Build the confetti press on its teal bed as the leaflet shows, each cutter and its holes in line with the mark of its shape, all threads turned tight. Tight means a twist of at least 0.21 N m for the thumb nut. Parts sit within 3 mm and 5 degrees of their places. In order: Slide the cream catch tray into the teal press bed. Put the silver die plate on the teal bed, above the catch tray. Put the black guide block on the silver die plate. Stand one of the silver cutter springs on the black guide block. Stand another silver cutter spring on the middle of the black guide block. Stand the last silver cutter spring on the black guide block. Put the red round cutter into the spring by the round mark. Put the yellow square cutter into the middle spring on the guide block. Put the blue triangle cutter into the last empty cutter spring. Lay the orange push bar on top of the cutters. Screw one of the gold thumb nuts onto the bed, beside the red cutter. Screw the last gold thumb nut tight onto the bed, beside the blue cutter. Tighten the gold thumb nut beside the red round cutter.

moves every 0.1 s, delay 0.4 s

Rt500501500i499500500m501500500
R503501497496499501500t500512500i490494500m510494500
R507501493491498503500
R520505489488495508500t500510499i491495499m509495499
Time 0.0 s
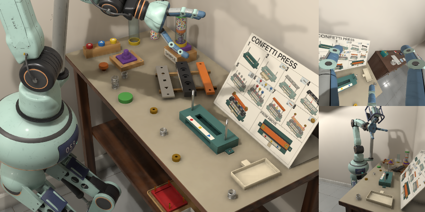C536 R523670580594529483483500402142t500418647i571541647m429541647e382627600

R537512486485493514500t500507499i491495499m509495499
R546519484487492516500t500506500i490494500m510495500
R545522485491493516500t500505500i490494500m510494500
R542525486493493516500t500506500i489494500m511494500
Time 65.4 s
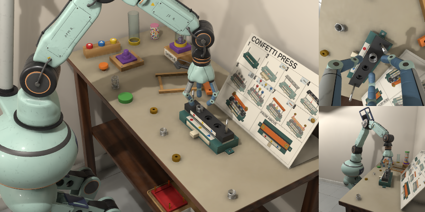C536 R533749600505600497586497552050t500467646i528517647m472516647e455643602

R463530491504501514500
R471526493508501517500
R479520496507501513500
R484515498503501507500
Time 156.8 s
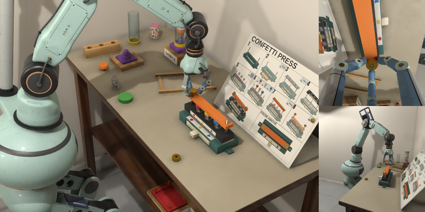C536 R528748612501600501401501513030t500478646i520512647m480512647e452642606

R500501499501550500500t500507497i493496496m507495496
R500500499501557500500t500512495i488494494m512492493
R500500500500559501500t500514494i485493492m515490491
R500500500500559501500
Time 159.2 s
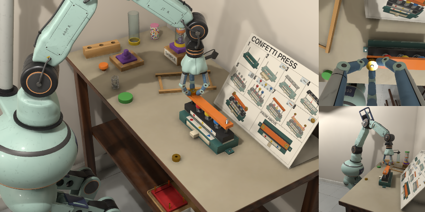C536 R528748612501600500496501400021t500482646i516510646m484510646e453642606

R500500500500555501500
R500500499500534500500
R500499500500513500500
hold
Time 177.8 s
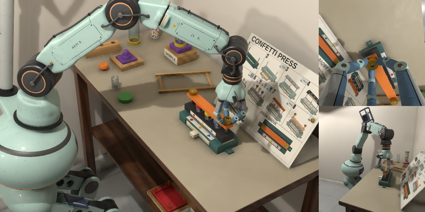C536 R554747570500600501409500541022t500481646i518511646m484509647e473659588

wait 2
R500500500500524500500t500507497i493496497m509495496
R500501499500547500500t500508497i491495496m511494495
R500501499500555500500t500509496i489495495m511492494
R500501499500555500500t500510495i488494494m513491493
R500501499500556500500t500511495i486493493m515490492
R500500500500556500500t500512495
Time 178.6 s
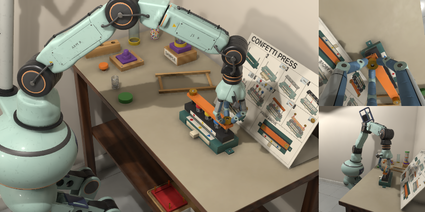C536 R554747570501600501416500554022t500482646i518510646m485509647e472659588

R499500500500556500500i486492493m515490491
R499501500500556500500
R499501500500556500500
R499500500500555500500
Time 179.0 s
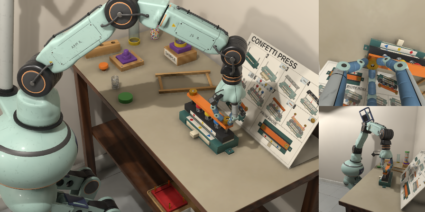C536 R554747569501600500484500599021t500482646i518510646m485509647e472659588

R500500500500555500500
R500501500500555500500
R499501501500555500500
R500500501500556500500
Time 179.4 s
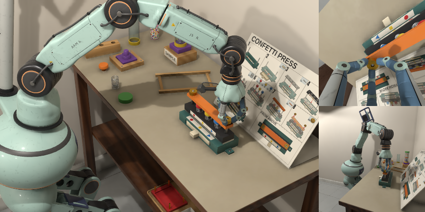C536 R553747569502600499564500577021t500482646i518510646m485509647e472658588

R500500501500557500500
R500501501500555500500
R500501501500557500500i485493493m515491492
R500500501500557500500
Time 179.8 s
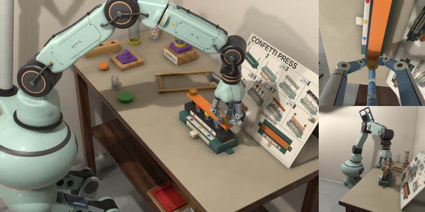C536 R553747569501600498599499516021t500482646i518510646m485509646e472658588

R500500501499555500500
R501501500499555499500
R501501500500555499500
R501500500500557500500
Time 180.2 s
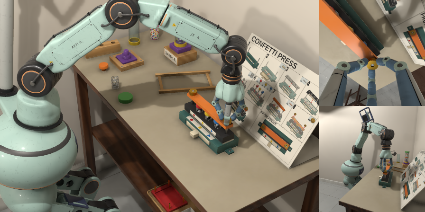C536 R553747570499600499569499428021t500482646i518510646m485508646e472659588

R501500500500556500500
R501501500499557500500
R501501500499556500500
R501500500500555500500
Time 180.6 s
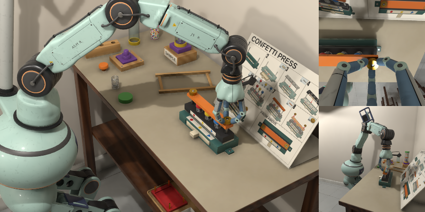C536 R553747570499600499503499400021t500482646i517511646m485509647e473659588

R500500499500556499500
R500501499499553500500
R500501500500532500500
R500500500500512500500
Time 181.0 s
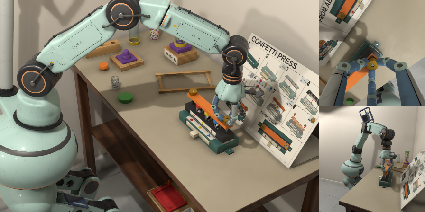C536 R553747570499600500427499432021t500482646i517511646m485509647e473660588

hold
hold
R499501499500499500500t500507497i491495496m510495495
R499501499500494500500t500503499i497498499m504498499
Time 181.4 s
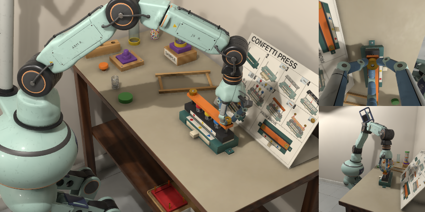C536 R554747570500600501400500505021t500482646i517511646m485508647e473659588

R499501499500475500500t500499500i501501500m499501500
R499501499499455500500t500497500i503502500m498502500
R499501499499445500500t500495500i505502500m497503500
R500500500500443500500t500493499i506502500m494505499
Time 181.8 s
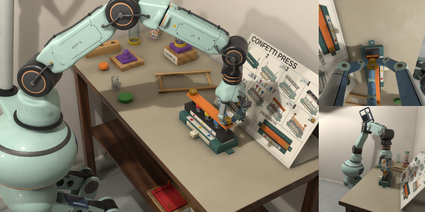C536 R554747570500600500400500506021t500482646i517511646m484508647e473659588

R500500500500445500500t500495500i503501501
R500500500500445500500m497503500
R500500500500444500500
R500500500501445500500
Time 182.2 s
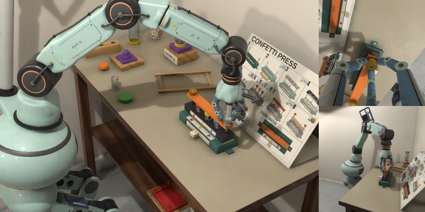C536 R553747570500600499413500451028t500478647i520513646m481510647e472659588

R500500500501444501500
R500500500500445500500
R500500500500444500500
R500500500500444500500
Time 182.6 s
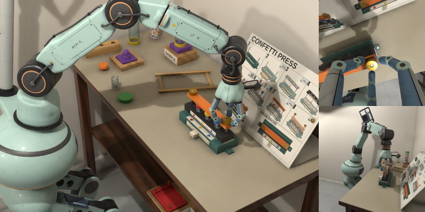C536 R553747570500600499478499402038t500473647i523514647m476514647e472659588

R500500500500445500500
R500500500500445501500
R500500500500444501500
R500500500500444500500
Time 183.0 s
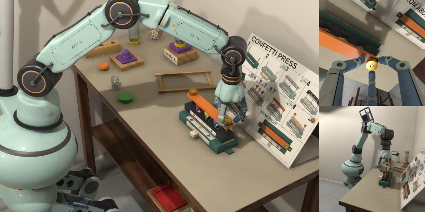C536 R553747570500600499559499419038t500473647i523514647m477514647e472659588

R500500500500445500500
R500500500500444500500
R500500500500444501500
R500500500500444501500
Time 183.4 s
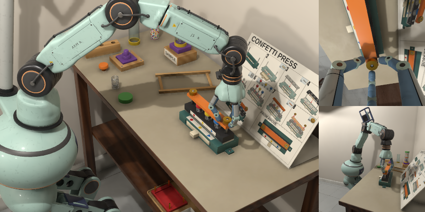C536 R553747570500600499598500479038t500473647i523514647m477514647e473659588

R500500501501444500500
R500500500501444500500
R500500500500444500500
R500500500500445500500
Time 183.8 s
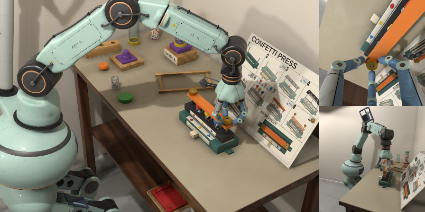C536 R553747570500600499574501567038t500473647i523514647m477514647e472659588

R500500500500444500500
R500500500500444500500
R500500500500444500500
R500500500500449500500
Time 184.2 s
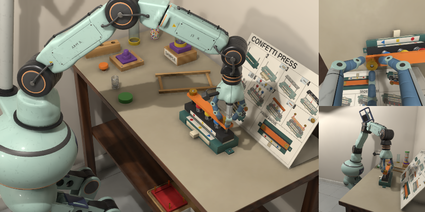C536 R553747570500600500509500600038t500473647i523514647m477514647e472659588

R500500500500468500500
R500500500500489500500
hold
hold
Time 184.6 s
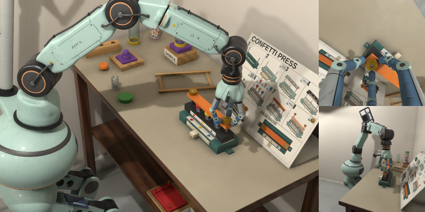C536 R553747570500600500424500565038t500473647i523514647m477514647e473659588

Rt500505500i495497500m505497500
R500500500500501500500
R500500500500502500500t500505500i495497500m505497500
R500500500500504500500t500505500i495497500m505497500
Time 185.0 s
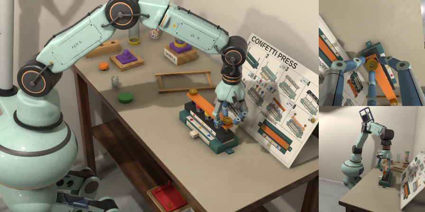C536 R553747570500600499409500541038t500473647i523514647m477514647e473659588

R500500500500509500500t500505500i495497500m505497500
R500500500500517500500t500505500i499499500m501499500
R500500500500534500500t500504498i494496497m506496497
R500501500500550500500t500508495i487493493m512492493
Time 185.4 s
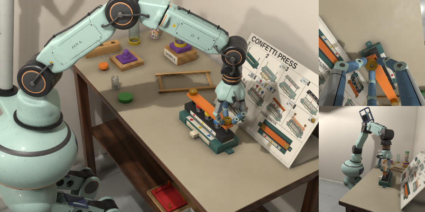C536 R553747570500600499410500543027t500479647i518511647m482511647e473659588

R500501500500557500500t500512493i483491490m516489490
R500500500499557500500m515490491
R500499500499558500500t500512495
R500499500500558500500i485492492m514490492
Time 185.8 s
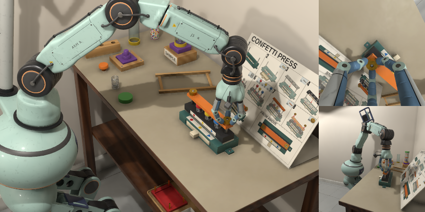C536 R553747570500600500434500575023t500481647i517509647m483511647e472659588

R500499500500559500500
R500499500500560500500
R500500500500559499500
R499500500500559499500
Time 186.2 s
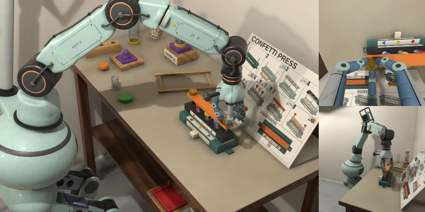C536 R553747570500600499503501600021t500481646i516509646m484510646e473659588

R499499500500558500500
R500499500500558500500
R500500500500558500500
R500500500500558500500
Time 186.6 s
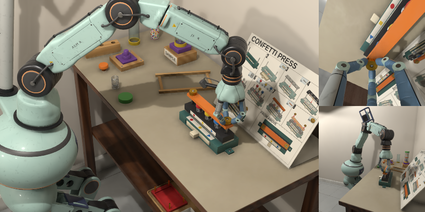C536 R553748570500600499580500560021t500481646i516509646m484510646e472659588

R500499500500558500500
R499499500500559500500
R499500500500558500500
R500500500500559500500
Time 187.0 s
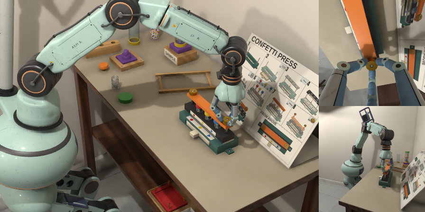C536 R553748570500600499597499476021t500481646i516509646m484510646e472659588

R500499500499559500500
R500499500499558500500
R500499500500559499500m514489492
R500499500500558499500
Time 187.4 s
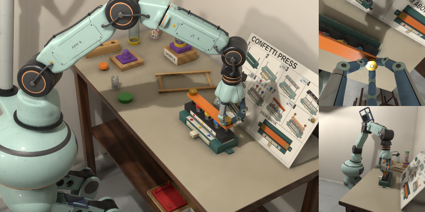C536 R553748570500600500533500406021t500481646i516509646m484510646e473659588

R500500500500560500500
R500500501500559500500
R500499500499559500500
R500499500499553500500
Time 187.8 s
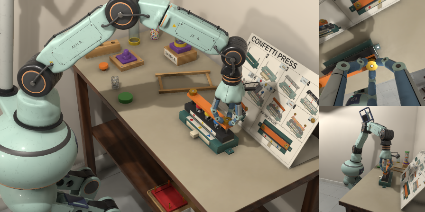C536 R553748570500600500448500415021t500481646i516509646m484510646e472659588

R500500500500534500500
hold
R500499500500502500500
hold
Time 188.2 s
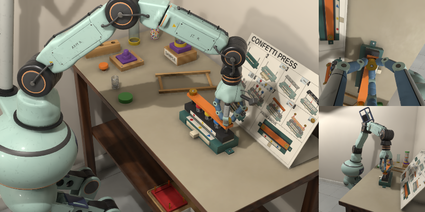C536 R553748570500600499401500486021t500481646i515509646m484510647e472659588

hold
R500499500500499500500t500509496i489494494m511492494
R500499500500494500500t500503499i496498499m504497499
R500500500500475500500t500499500i501500500m499501500
R500500500500455500500t500497500i503501500m498502500
